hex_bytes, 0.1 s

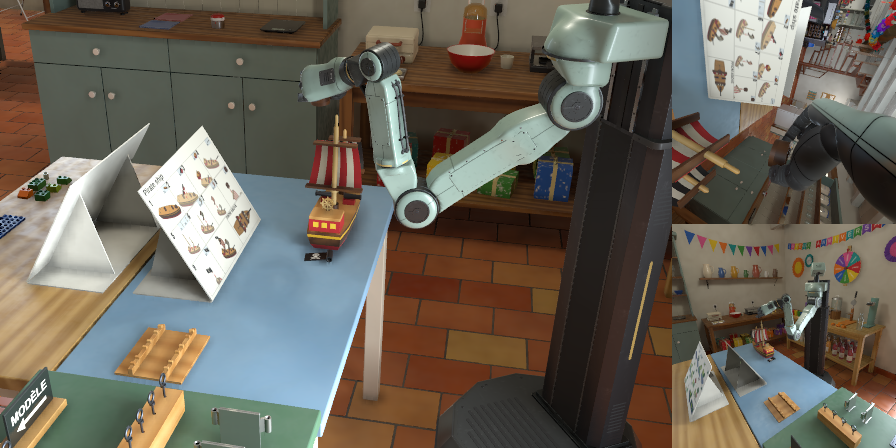R -31 576 1813, -4 47 88, -99 9 -9, 25, tips 20 26 149, 20 86 150, 8 54 76, -13 52 67. Base. Camera 963, 1 45 89, 100 -1 0

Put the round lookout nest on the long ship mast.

7EC78B89689C8658CCEB2800800800800800800800800800800800800800800800
